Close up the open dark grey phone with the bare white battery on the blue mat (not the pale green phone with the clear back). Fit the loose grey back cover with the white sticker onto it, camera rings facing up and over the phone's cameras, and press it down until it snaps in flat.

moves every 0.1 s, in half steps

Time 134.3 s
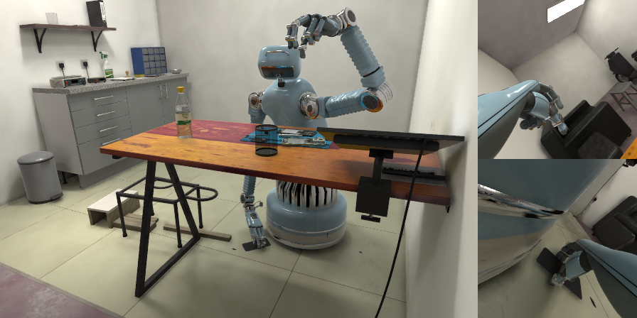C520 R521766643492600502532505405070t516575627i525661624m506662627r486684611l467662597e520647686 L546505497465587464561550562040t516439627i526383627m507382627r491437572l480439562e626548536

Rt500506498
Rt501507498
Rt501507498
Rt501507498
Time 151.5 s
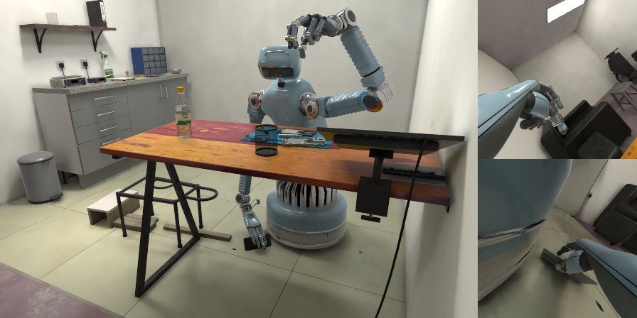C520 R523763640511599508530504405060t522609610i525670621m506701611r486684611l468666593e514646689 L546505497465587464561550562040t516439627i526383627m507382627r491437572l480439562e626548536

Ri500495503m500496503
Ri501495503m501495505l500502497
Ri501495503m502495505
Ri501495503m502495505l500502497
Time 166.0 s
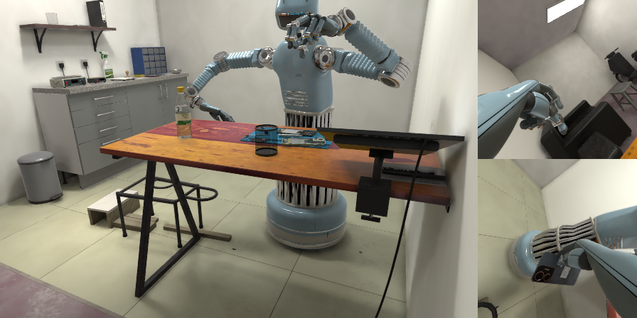C520 R469608684495590457597514518000t523611608i527611629m507631636r486684611l465668590e479520733 L546505497465587464561550562040t516439627i526383627m507382627r491437572l480439562e646529549

R484426503490466510500
R484430501491468512500
R486434499491468512500
R488440497491468512500
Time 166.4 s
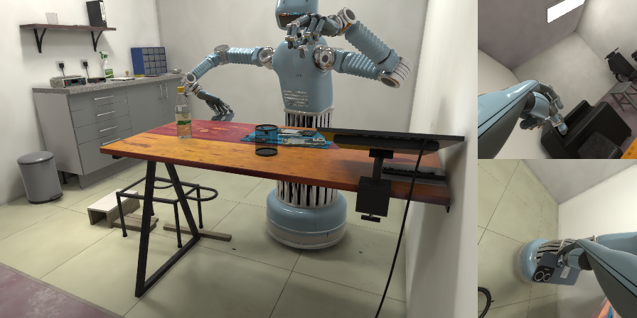C520 R466592684500587450588524541000t523611608i527611629m507631636r486684611l465668590e480511734 L546505497465587464561550562040t516439627i526383627m507382627r491437572l480439562e646529549

R488444493489468512500
R488446489489468512500
R491450486491468512500
R491454484491468512500
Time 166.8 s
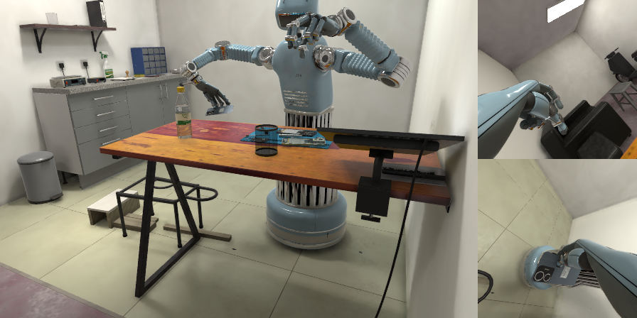C520 R464580682505583445573535559000t523611608i527611629m507631636r486684611l465668590e481505734 L546505497465587464561550562040t516439627i526383627m507382627r491437572l480439562e646529549

R491458480489468512500
R489462475489468514500
R489466471491468514500
R491468470491468512500
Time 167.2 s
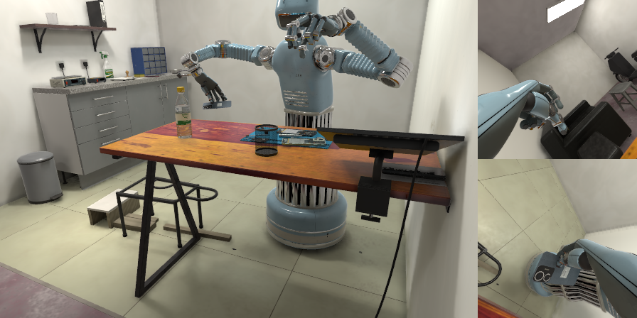C520 R462571677511580441552546572000t523611608i527611629m507631636r486684611l465668590e480504732 L546505497465587464561550562040t516439627i526383627m507382627r491437572l480439562e646529549

R494472466489468512500
R492474462489468512500
R492476458491468512500
R494476456491468514500
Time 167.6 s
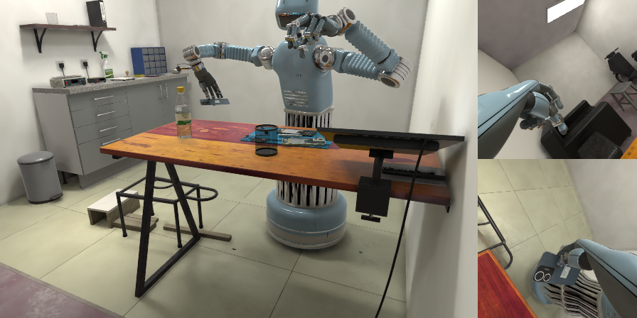C520 R460565668519577439528555579000t523611608i527611629m507631636r486684611l465668590e477506729 L546505497465587464561550562040t516439627i526383627m507382627r491437572l480439562e646529549

R496478452491468514500e483506475
R498482452491470512500
R497490470496482506500
R498496492
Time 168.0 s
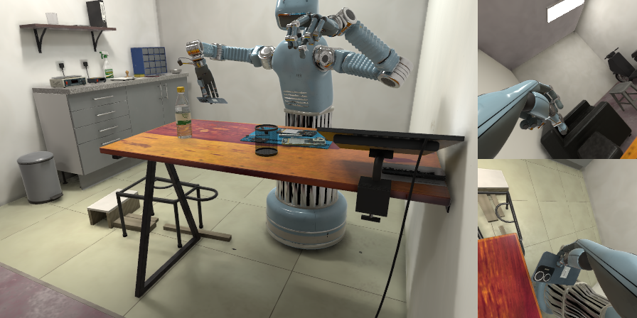C520 R460561659526576441507560580000t523611608i527611629m507631636r486684611l465668590e473508723 L546505497465587464561550562040t516439627i526383627m507382627r491437572l480439562e646529549

hold
hold
R501492476496486506500e494496490
R500486450491472512500e485496469
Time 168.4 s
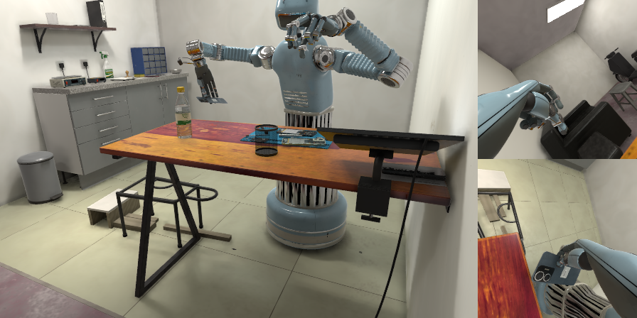C520 R460561659526576440506560580000t523611608i527611629m507631636r486684611l465668590e473508722 L546505497465587464561550562040t516439627i526383627m507382627r491437572l480439562e646529549

R503484438491468514500e482494459
R507484436493468512500e482488455
R509484436493466512500e484486455
R511484434491466514500e486488455
